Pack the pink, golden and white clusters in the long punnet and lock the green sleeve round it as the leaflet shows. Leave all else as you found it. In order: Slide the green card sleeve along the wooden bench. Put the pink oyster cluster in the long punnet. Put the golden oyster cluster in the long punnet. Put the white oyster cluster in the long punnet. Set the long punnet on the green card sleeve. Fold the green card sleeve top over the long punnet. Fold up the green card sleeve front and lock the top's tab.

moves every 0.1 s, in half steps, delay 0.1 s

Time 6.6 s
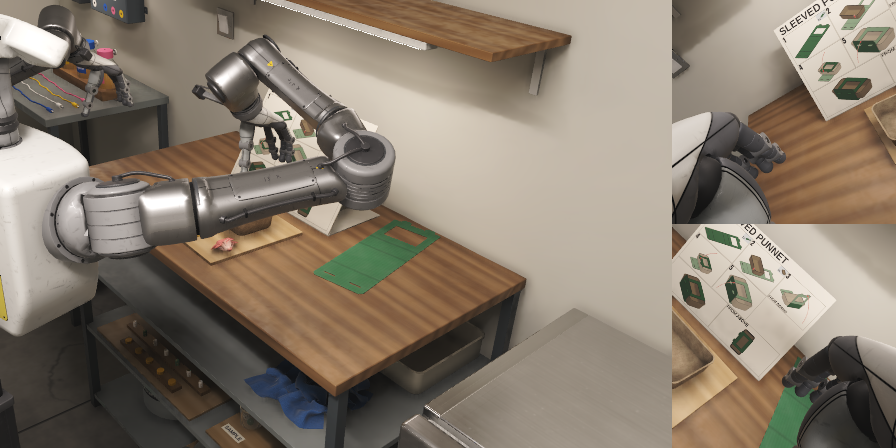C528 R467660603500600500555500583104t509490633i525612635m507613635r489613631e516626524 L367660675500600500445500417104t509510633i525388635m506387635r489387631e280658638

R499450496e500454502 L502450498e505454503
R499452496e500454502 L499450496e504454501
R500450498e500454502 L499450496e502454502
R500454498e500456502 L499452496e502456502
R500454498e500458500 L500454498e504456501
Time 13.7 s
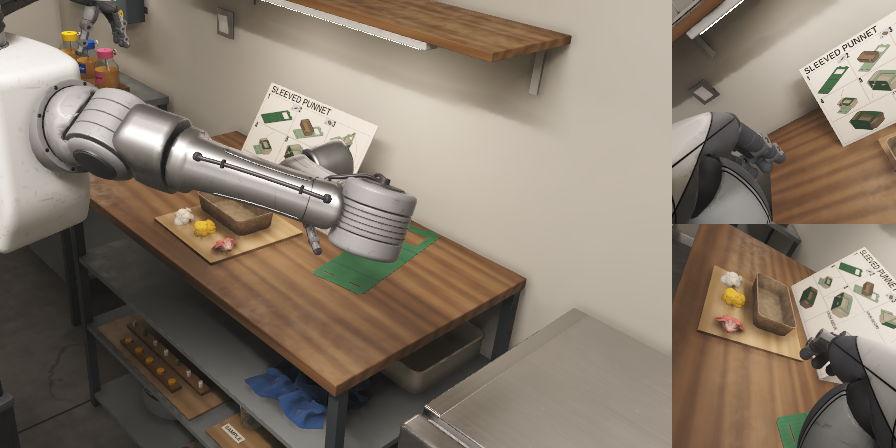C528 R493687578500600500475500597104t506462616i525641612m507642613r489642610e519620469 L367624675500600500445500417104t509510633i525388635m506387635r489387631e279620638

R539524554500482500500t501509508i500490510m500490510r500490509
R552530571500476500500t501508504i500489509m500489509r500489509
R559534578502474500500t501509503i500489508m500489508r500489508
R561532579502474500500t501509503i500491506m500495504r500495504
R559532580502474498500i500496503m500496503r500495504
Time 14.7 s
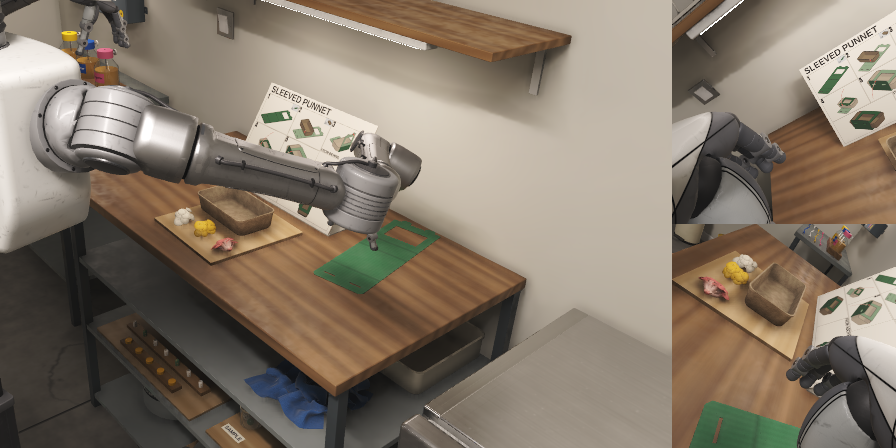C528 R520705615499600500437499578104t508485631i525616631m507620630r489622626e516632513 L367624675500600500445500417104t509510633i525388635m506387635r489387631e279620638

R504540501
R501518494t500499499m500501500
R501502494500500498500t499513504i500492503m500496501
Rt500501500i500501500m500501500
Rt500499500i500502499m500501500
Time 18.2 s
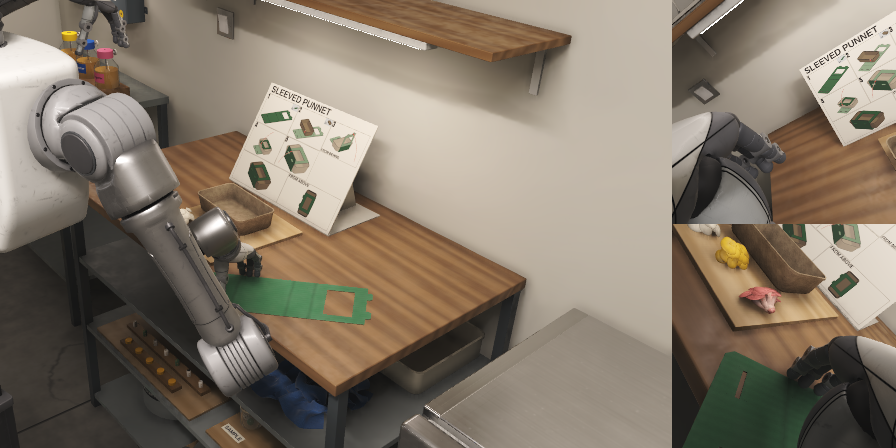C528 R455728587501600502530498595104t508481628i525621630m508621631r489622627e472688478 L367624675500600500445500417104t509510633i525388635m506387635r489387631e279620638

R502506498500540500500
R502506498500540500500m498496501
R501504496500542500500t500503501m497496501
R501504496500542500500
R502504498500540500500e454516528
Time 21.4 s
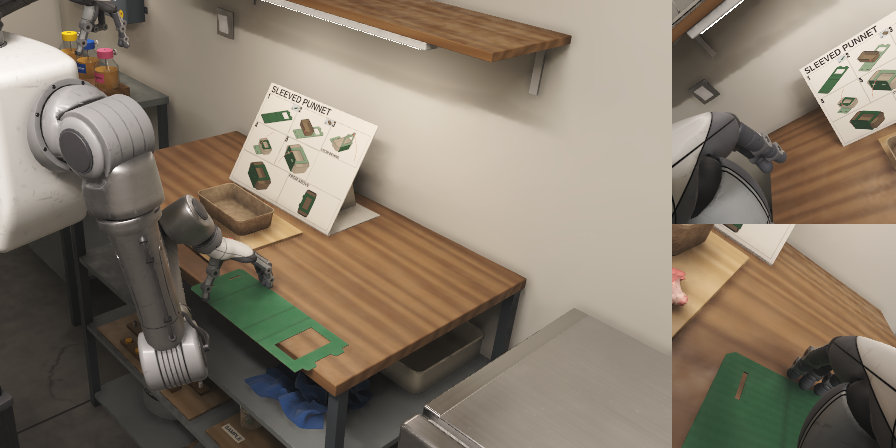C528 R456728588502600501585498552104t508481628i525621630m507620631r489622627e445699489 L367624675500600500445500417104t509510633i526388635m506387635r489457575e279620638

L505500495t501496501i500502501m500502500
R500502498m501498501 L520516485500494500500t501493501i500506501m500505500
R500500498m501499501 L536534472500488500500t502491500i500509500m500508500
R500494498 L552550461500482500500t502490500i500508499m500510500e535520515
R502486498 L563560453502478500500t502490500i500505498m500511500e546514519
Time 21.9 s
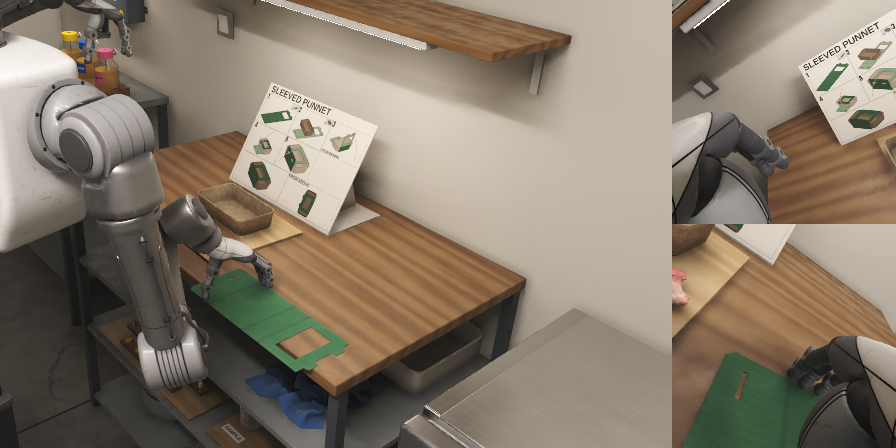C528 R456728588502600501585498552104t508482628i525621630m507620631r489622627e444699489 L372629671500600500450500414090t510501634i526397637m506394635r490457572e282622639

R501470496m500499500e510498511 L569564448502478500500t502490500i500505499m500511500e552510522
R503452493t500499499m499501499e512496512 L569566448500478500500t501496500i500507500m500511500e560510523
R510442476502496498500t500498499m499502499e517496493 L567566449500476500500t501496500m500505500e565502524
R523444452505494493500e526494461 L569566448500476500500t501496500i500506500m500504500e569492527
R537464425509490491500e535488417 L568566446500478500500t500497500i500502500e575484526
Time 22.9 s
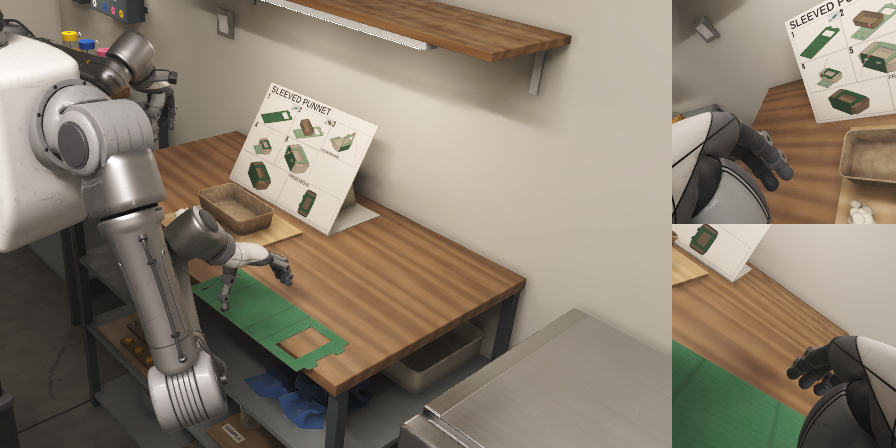C528 R470714562512599512576483562104t508482628i525621630m507621631r489622627e456691459 L407664647499600501490501401059t513486634i526411635m506411635r489457571e319621651

R547496401510486488500e522408361 L565566451500476500500e613480500
R546496399510486488500e513398366 L565566451500476498500e616478493
R546496399510486488500e502392376 L567566451502478498500e619478485
R549498401512486488500e488392388 L565566451502478500500e619484475
R547498403512488488500e470400404 L565564451500476500500e610512464
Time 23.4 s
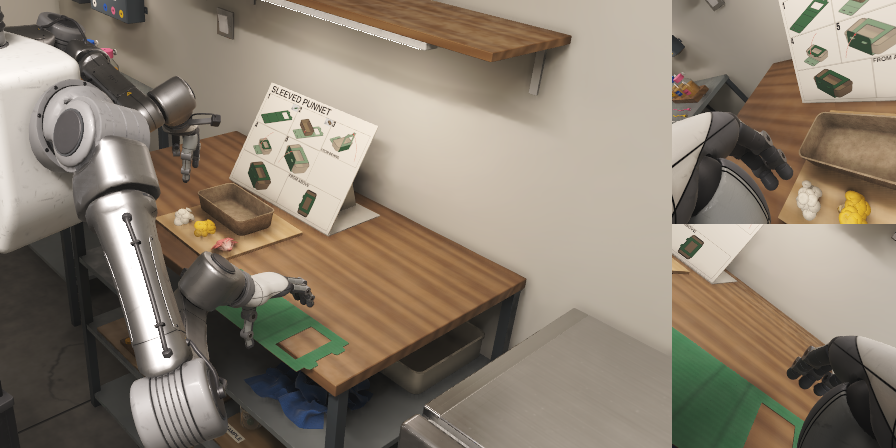C528 R483713537520595523565470570104t508482628i525621630m507621631r489622627e461666423 L425682634499600502510502401061t512488634i526411635m506411635r489457571e349616650

R544496408510488488500e448418419 L563566453500476498500e596544456
R536496421509490491500e438446441 L560568456500478498500e581560452
R527498441507492493500 L549570462500482498500e567560451
R515500467 L528566475500490498500e543550463
R504500487 L511554490
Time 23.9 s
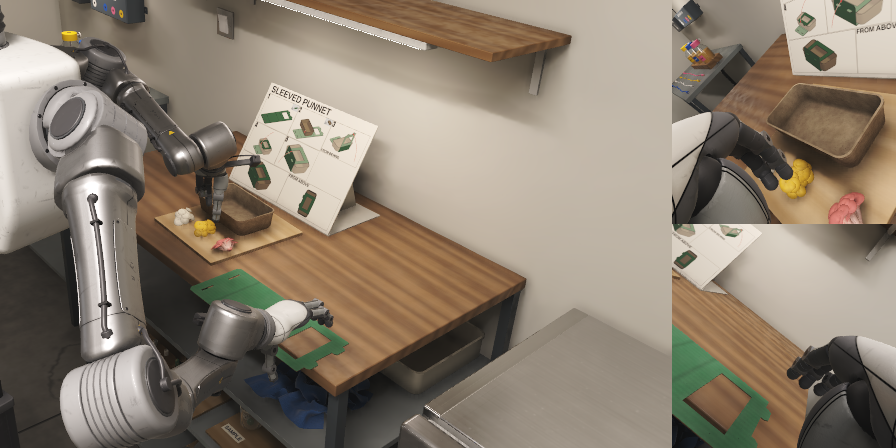C528 R493712518524592532556460573104t508482628i525621630m507621631r489622627e449647404 L440699624499600501529502404061t512488634i526411635m506411635r489457571e373625639

L500532500
L496510501500500498500
hold
hold
hold
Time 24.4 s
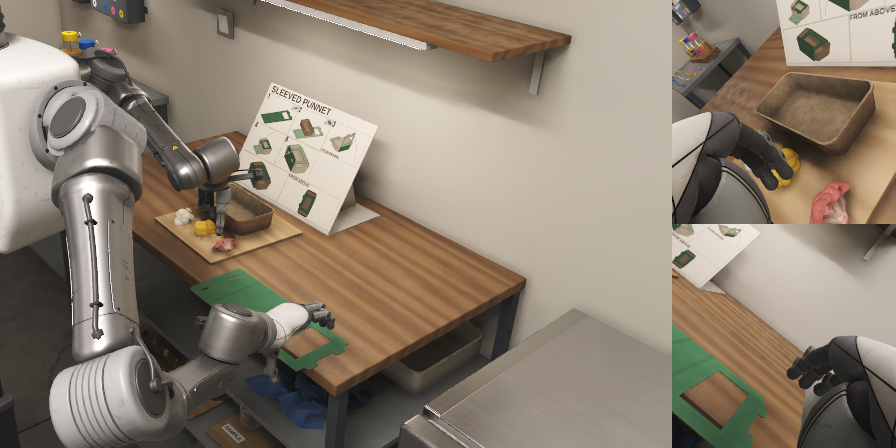C528 R494712517525591532555459573104t508482628i525621630m507621631r489622627e447647403 L442706623500600501530502405061t512488634i526411635m506411635r489457571e375630637

hold
hold
R496496501 L496498501
hold
R496498499 L496498499
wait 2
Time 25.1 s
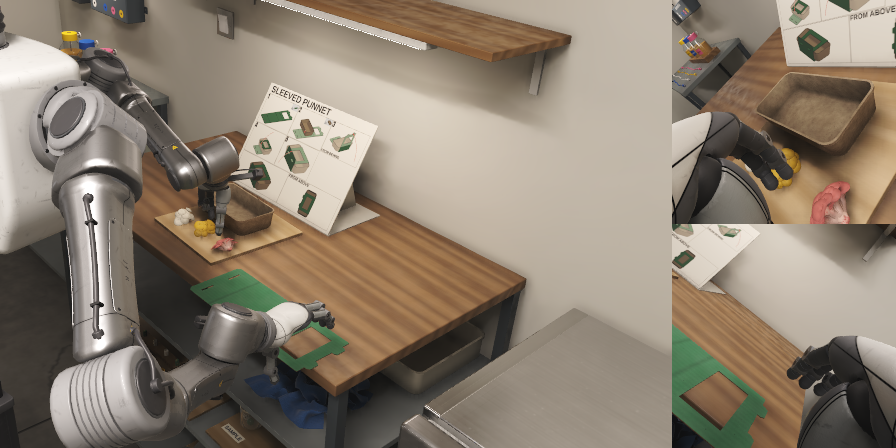C528 R494712517525591532555459573104t508482628i525621630m507621631r489622627e447647403 L442706623500600501530502405061t512488634i526411635m506411635r489457571e375630637

L508512513
L519528527500502500500
L522542533500504500500
L521546531
L514546522502502500500e514518484
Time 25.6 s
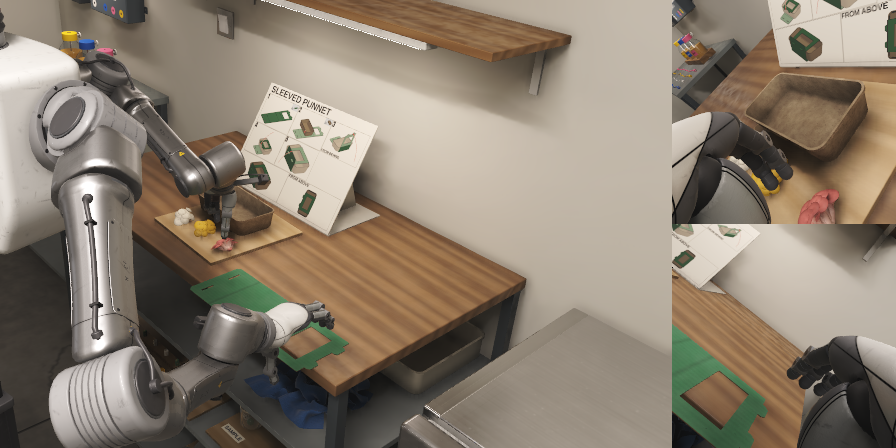C528 R494712517525591532555459573104t508482628i525621630m507621631r489622627e447647403 L445712627499600501529501404061t512488634i526411635m506411635r489457571e376632635

L504544510e510518484
L498540502e506520487
L498536498
L498520498
L498506500
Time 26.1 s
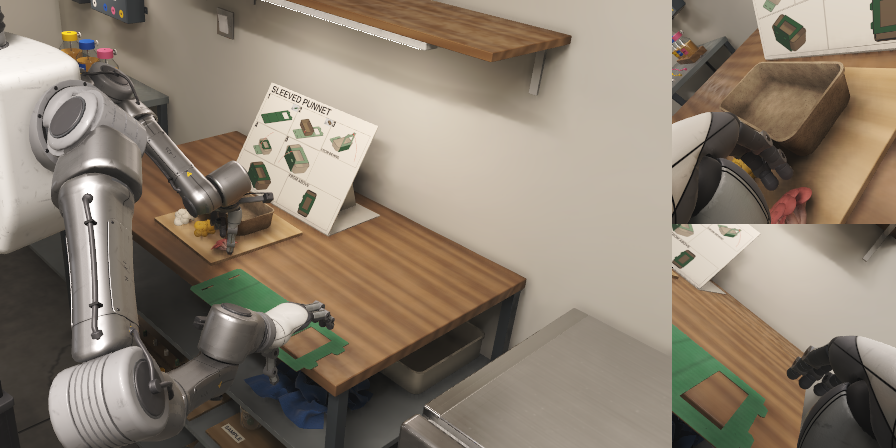C528 R493712517525591532555459573104t508482628i525621630m507621631r489622627e447647403 L447723630499600502528502404061t512488634i526411635m506411635r489457571e378638631

hold
hold
Lt500498500i500502500m500502500
Lt501495500i500505500m500505500
Li500505500
Lt501495500i500505500m500505500
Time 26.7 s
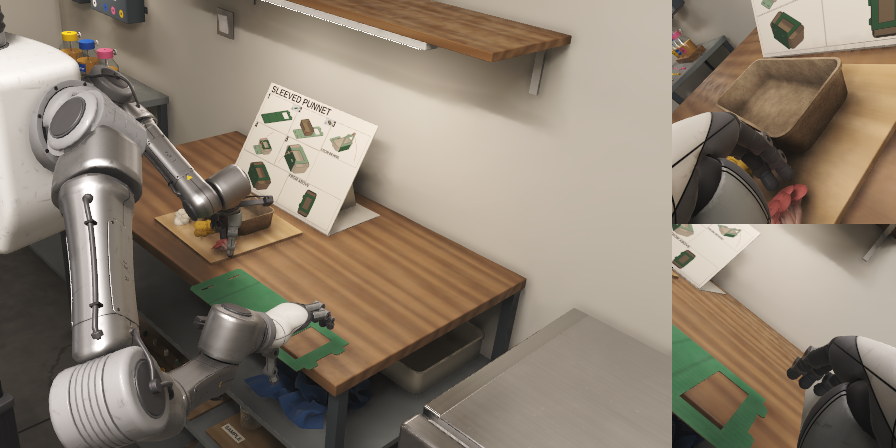C528 R493712517525591532555459573104t508482628i525621630m507621631r489622627e447647403 L447724630499600502528502404057t513486634i526413635m506413635r489457571e378638631

Lt501496500i500505500m500505500
Li500505500m500505500
Lt501496500i500505500m500505500
Lt500501500i500499500m501500500
Lt500495500i500501500m500501500r500500499
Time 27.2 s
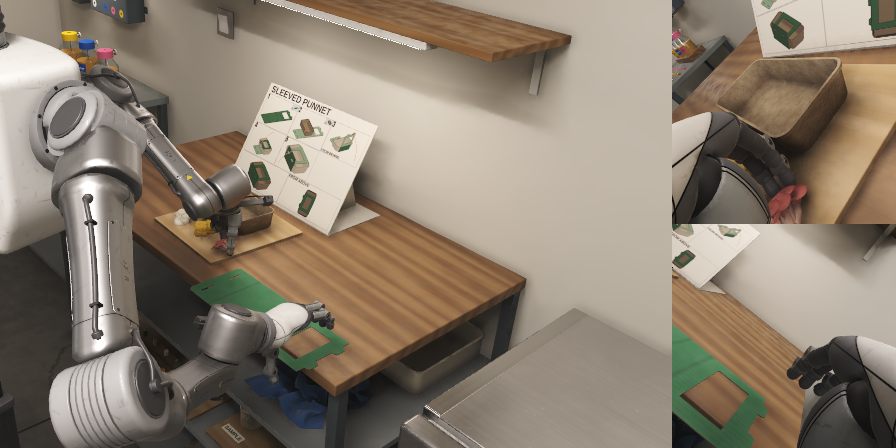C528 R494712517525591532555459573104t508482628i525621630m507621631r489622627e447647403 L447724630499600502528502404047t513482634i526420635m507419636r489457571e378638631

Lt500492499i500502500m500503499r500500497
Lt501492499
Lt501492499i500504499m500505499r500500497
Lt500493499i499505499r500500497
Lt500493499r500500497
Lr500500497
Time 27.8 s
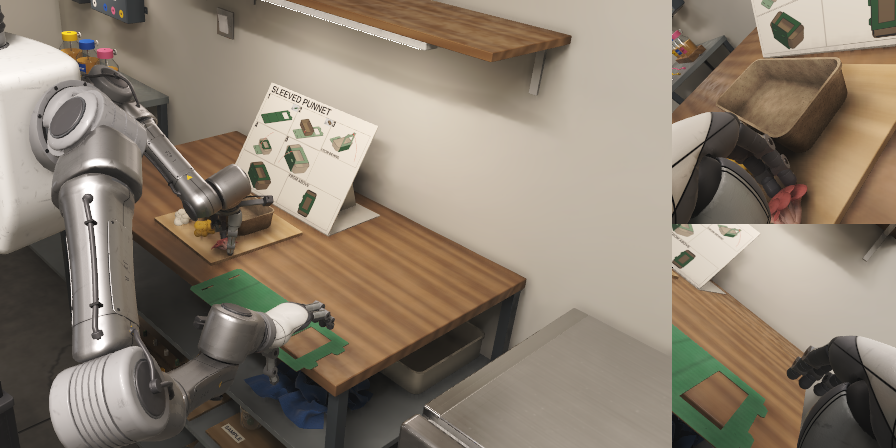C528 R494712517525591532555459573104t508482628i525621630m507621631r489622627e447647403 L447724630499600502528502404044t514480634i526420635m507420636r489457567e378638631

Lt500493499r500499497
L496496501
L496492501
L498484498t500493500r500499499
L498476498
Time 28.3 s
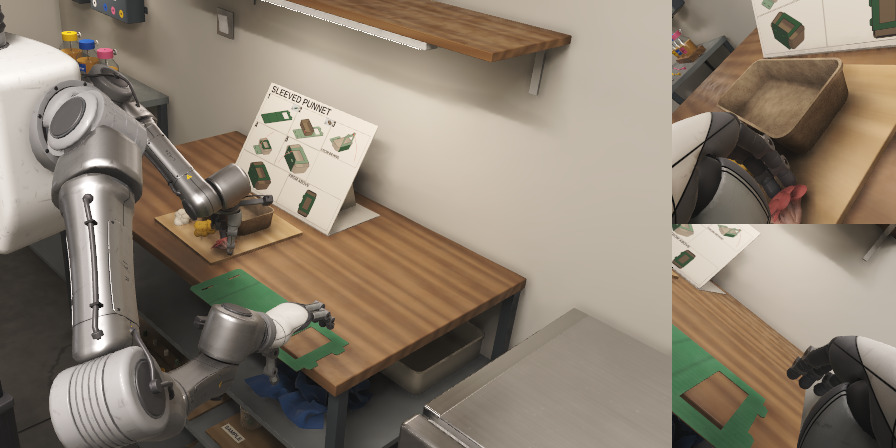C528 R494712517525591532555459573104t508482628i525621630m507621631r489622627e447647403 L447724630499600502528502404043t514480634i525421635m507420635r489456563e378638631

L498458500t500493499r500499499
L498442502
L502428510500506500500e497454521
L504428524500514500500t500493499e492444526
L511452543498524500500t500493499i500503500e486452525
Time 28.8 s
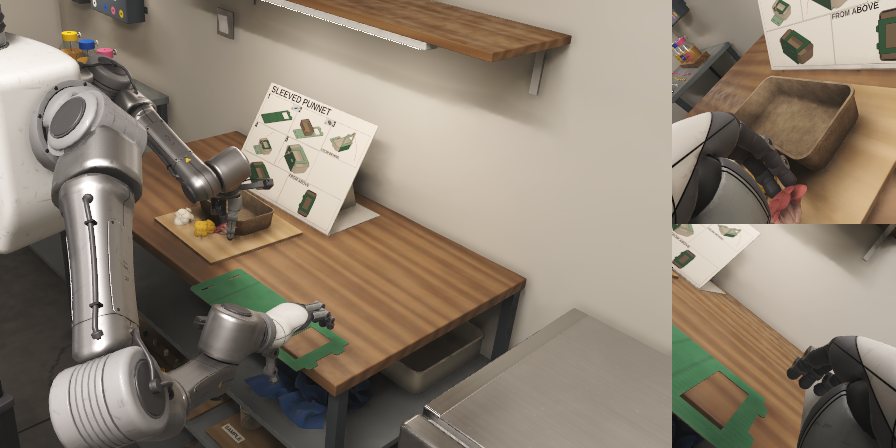C528 R494712517525591532555459573104t508482628i525621630m507621631r489622627e447647403 L447712631499600502527502404043t514480634i525421635m507420636r489455562e377632635

L516482560498532500500t500494499e479468522
L517500568500536500500t500494499e477476520
L517506570500538500500t500494499e477482518
L515508568500538500500t500494499e476488516
L516508564500536498500t500494499e478488514
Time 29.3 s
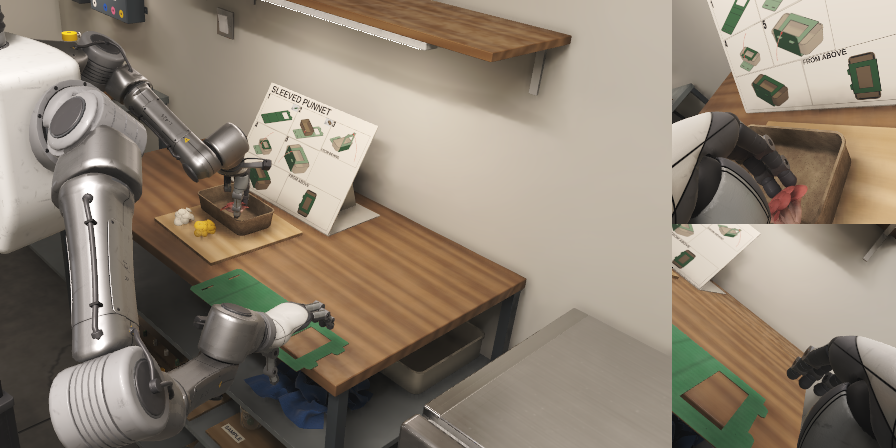C528 R494712517525591532555459573104t508482628i525621630m507621631r489622627e447647403 L452707646499600502499502400043t514480634i526420636m507420636r489455562e372623641

L513506553502530498500t500494499
L508504539502522498500t499494500
L502502522500512498500t499494500
L499500508t499493499
Lt500492499i500504499m500505499
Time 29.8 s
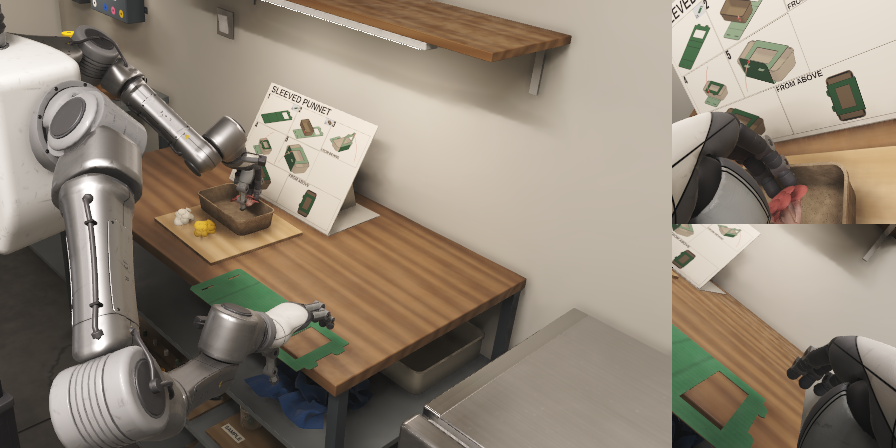C528 R494712517525591532555459573104t508482628i525621630m507621631r489622627e447647403 L455709658499600502476501403043t514480634i526421636m507420636r489455562e368621643

Lt500492499
Lt500493499
Lt500493499
L498508498t500492499
L500524498502500498500t500492499
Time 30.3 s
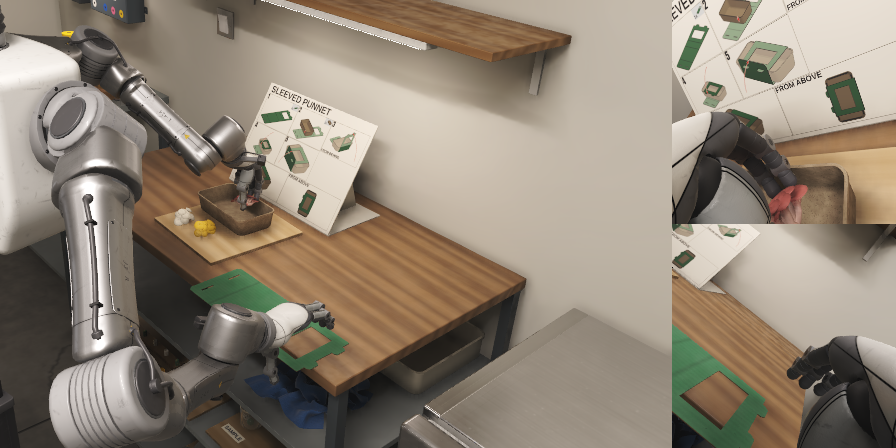C528 R494712517525591532555459573104t508482628i525621630m507621631r489622627e447647403 L455709658500600502476501403043t514480634i526421635m507421636r489455562e368621643

L500540498t500492499
L498546498t500492499
L496544501t500492499
L496542501t500492499e510526486
L498530500t500492499
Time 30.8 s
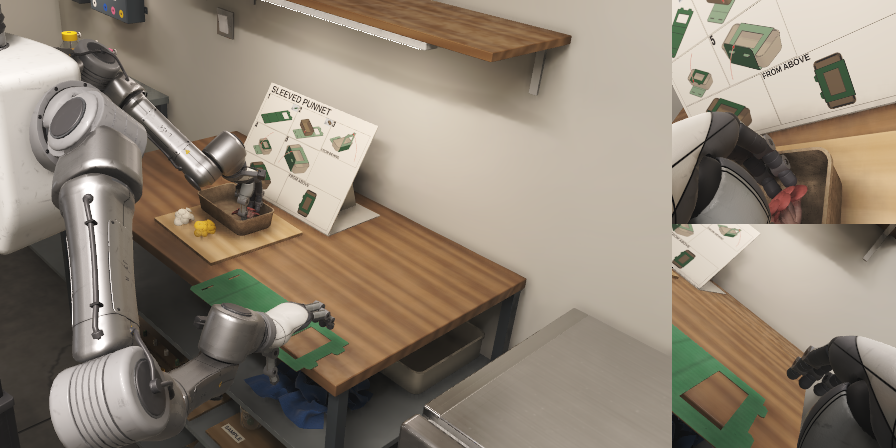C528 R494712517525591532555459573104t508482628i525621630m507621631r489622627e447647403 L455719658501600502476502403043t514480634i526421635m507421636r489455562e369628641

Lt500492499
Lt500492499
L496498499t500492499
Lt500492499
L496498501t500496500i500502500m500502500
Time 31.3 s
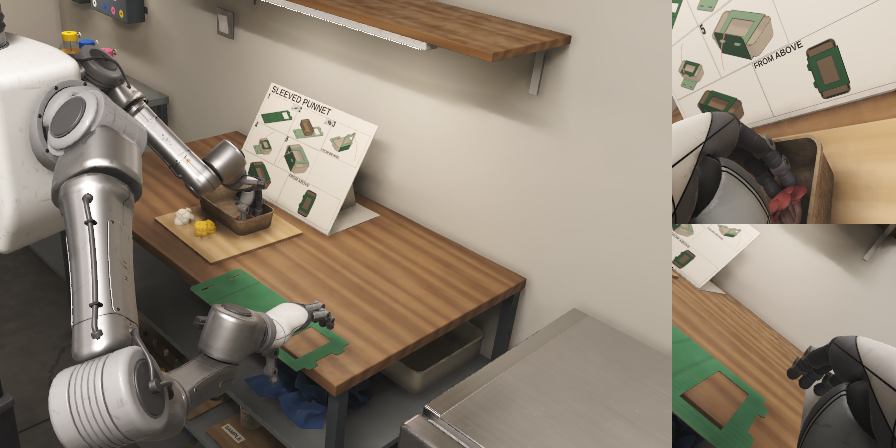C528 R494712517525591532555459573104t508482628i525621630m507621631r489622627e447647403 L456723658501600502476502403043t514480634i526421635m507421636r489455562e370630639

L498494500t500501500i500500501m500501500
L498492500i500499500m500499500
L498492498
L498488498t500501500i500499500m500499500
L498482498t500503500i500496500m500495500r500501503
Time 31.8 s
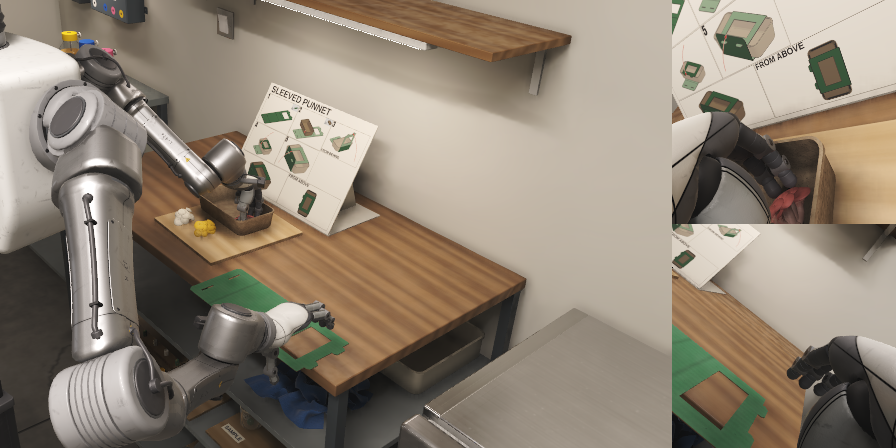C528 R494712517525591532555459573104t508482628i525621630m507621631r489622627e447647403 L455722658501600502476502403045t513481634i526420635m507420636r489455562e369630640

L496472499t499506500i500492500m500492500r500501506
L496456499r500501506
L489440498500494500500r500501505e496458515
L478430489500484500500t500501500r500501504
L462442478500470500500
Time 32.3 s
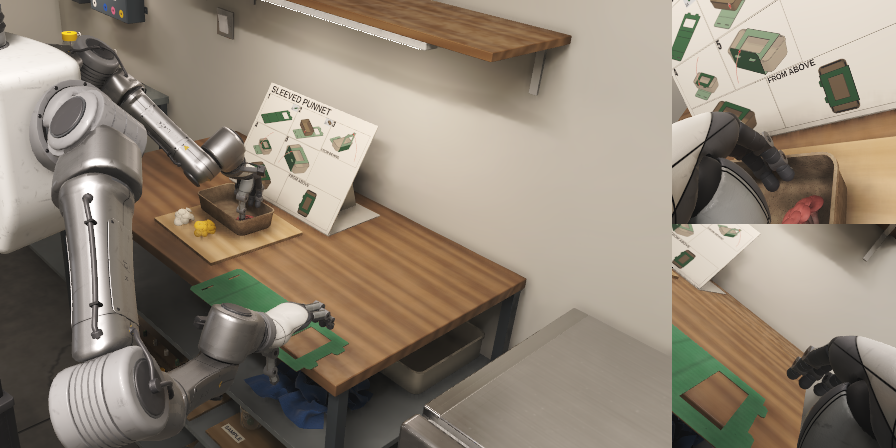C528 R494712517525591532555459573104t508482628i525621630m507621631r489622627e447647403 L455715658501600502476502403058t513486634i526413635m507412636r489456568e368624642

L444468467498456500500
L431492461498448502500e490508502
L427502459498444502500e495520497
L429504459500444502500e493526495
L429504459500446502500e491528495
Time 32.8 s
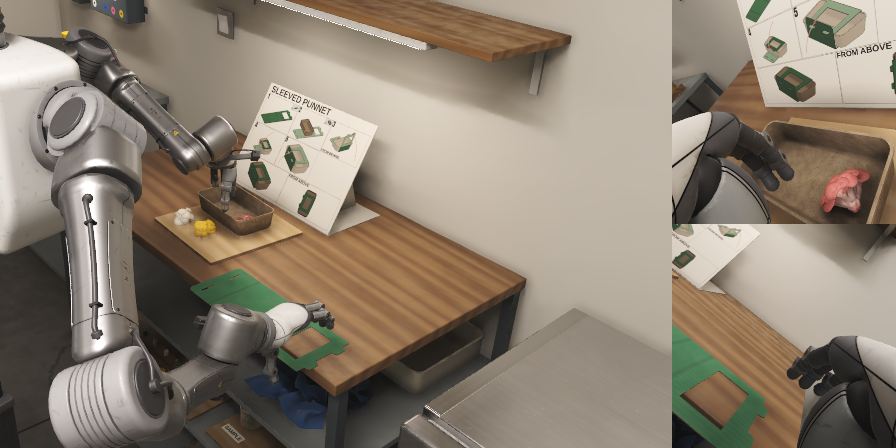C528 R493712517525591532555459573104t508482628i525621630m507621631r489622627e447647403 L441705650501600502515502401059t512487634i526412635m507412636r490457571e364622644

L435504464498452502500e491524497
L449504472498462502500
L467504481500474502500
L484500490
hold
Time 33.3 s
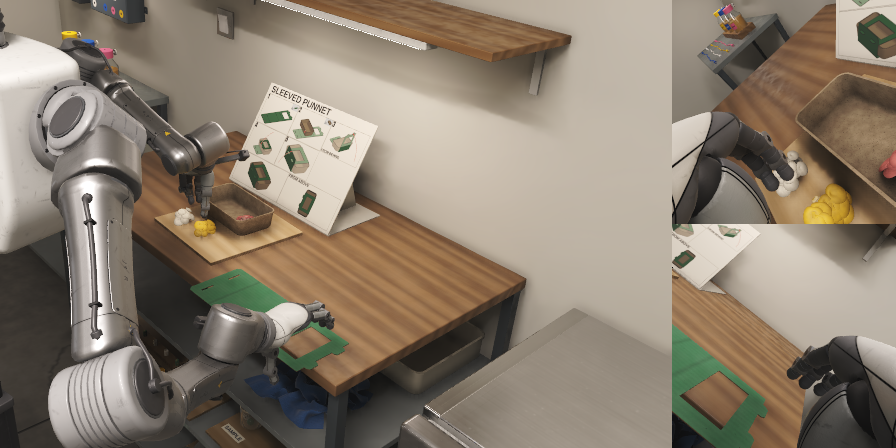C528 R493712517525591532555459573104t508482628i525621630m507621631r489622627e447647403 L428706642500600502549502413059t512487634i526412635m507412636r490457571e361628644

hold
hold
L498524514498498500500
L501550528498496500500
L500562526498496500500
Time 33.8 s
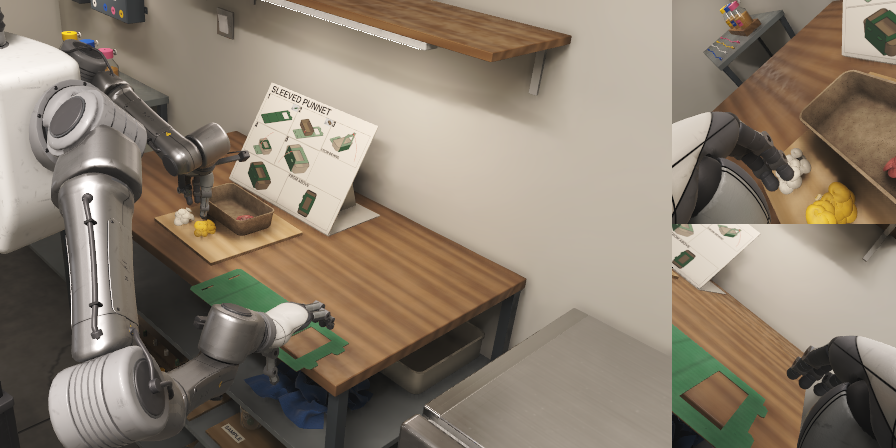C528 R493712517525591532555459573104t508482628i525621630m507621631r489622627e447647403 L427708642499600502552502415059t512487634i526412635m507412636r490457571e361629643

L499560516
L497556505e508526487
L498546500
L498526500
hold
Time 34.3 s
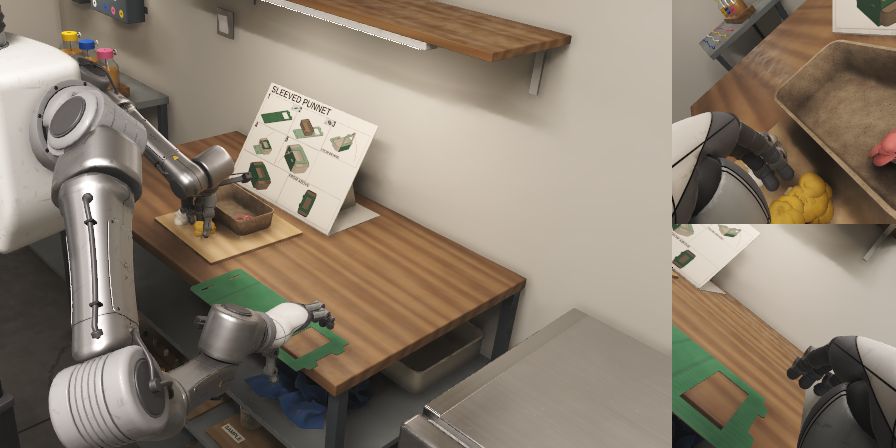C528 R494712517525591532555459573104t508482628i525621630m507621631r489622627e447647403 L428723646498600501553501415059t512487634i526412635m507412636r490457571e363637640

L496500499
hold
Lt500498500i500502500m500503499
Lt501495500i500505500m500506499
hold
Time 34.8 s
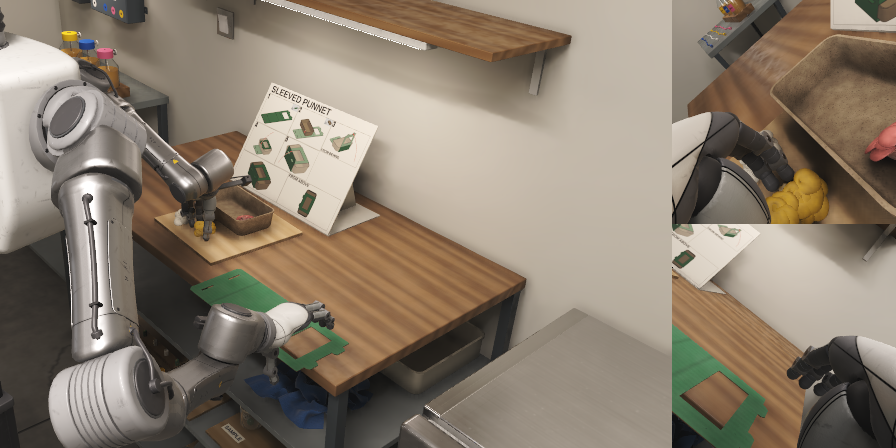C528 R494712517525591532555459573104t508482628i525621630m507621631r489622627e447647403 L428724646499600501553501415058t512487634i526412635m507412636r490457571e363638640

Lt501495500i500505500m500505500
Li500505500m500504500
Lt501495500i500505500m500504500
Li500505500m500504500
Lt501494500i500505500m500504500
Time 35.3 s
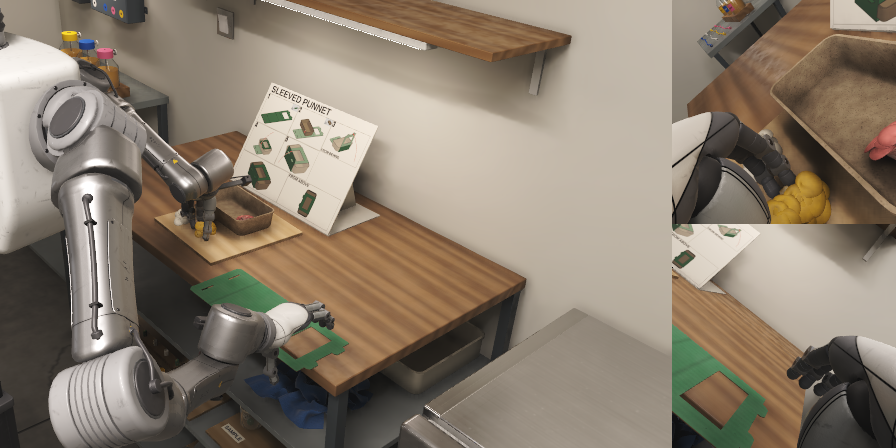C528 R493712517525591532555459573104t508482628i525621630m507621631r489622627e447647403 L428724646499600501553501415048t513485634i526421635m507421635r490457571e363638640

Li499505500m500504500
Lt501494500i499506500m500504500
Lt500498500i500501500m500504501
Lm500504501
Lm500505500
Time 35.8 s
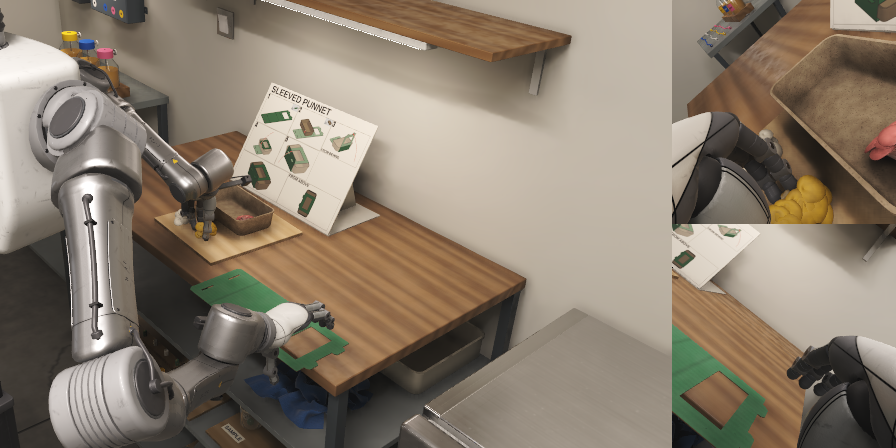C528 R493712517525591532555459573104t508482628i525621630m507621631r489622627e447647403 L428724646499600501553501415042t513485634i526425636m507427636r490457571e363638640

Lm500506500
Lm500506500
Lt501493499i499503499m500501499
Lt501489499i499505499m500502498r500499497
Lt501489499r500500497
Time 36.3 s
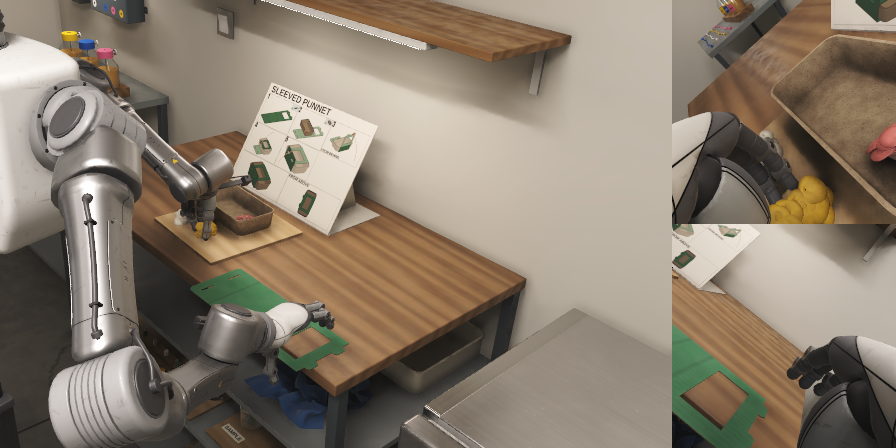C528 R493712517525591532555459573104t508482628i525621630m507621631r489622627e447647403 L427724646499600501553501415040t513484634i526425635m507432636r490457571e363638640

Lt501489499m500503499r500500497
Lt501490499r500500497
Lt501490499r500500497
Lt501490499r500500497
Lt500490499r500499497
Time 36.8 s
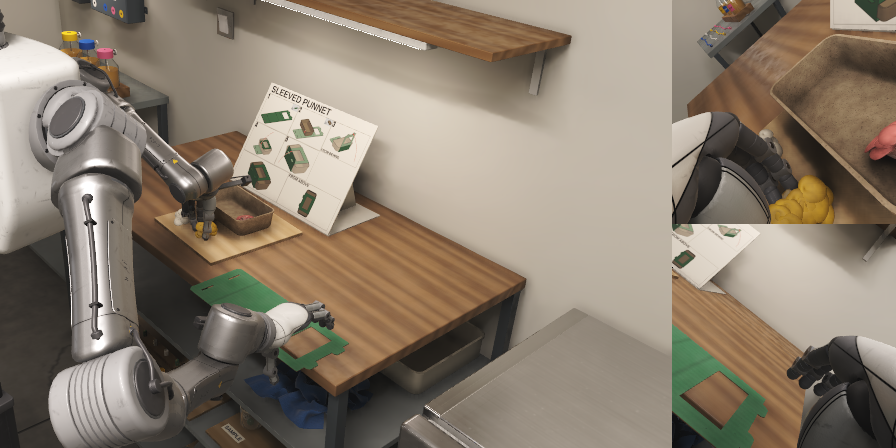C528 R493712517525591532555459573104t508482628i525621630m507621631r489622627e447647403 L428724646499600501553501415037t513483634i525426635m507432635r490456566e363638640

Lt500490499i500504499
L498498500t500490499r500499498
L498494500t500490499r500499498
L498486500t500490499i499505500
L498476500t500491498i499506499
